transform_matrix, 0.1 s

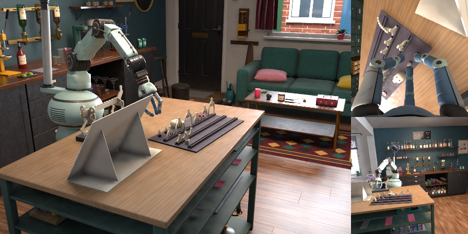R -262 -687 140, -5 -44 -90, 8 89 -44, 25, tips 0 -20 146, 17 10 147, -18 11 147. Base. Camera -1714 -1543 683, 84 43 -32, 46 -89 0
matrix: -0.995 0.084 -0.045 -0.262 0.096 0.895 -0.437 -0.687 0.004 -0.439 -0.899 0.140; gripper: 0.025; thumb: 0.000 -0.020 0.146; index: 0.017 0.010 0.147; middle: -0.018 0.011 0.147
base: 0.000 0.000 0.000

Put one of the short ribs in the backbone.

matrix: -0.994 0.096 -0.059 -0.257 0.113 0.854 -0.507 -0.734 0.002 -0.511 -0.860 0.127; thumb: 0.000 -0.020 0.147; middle: -0.018 0.010 0.147
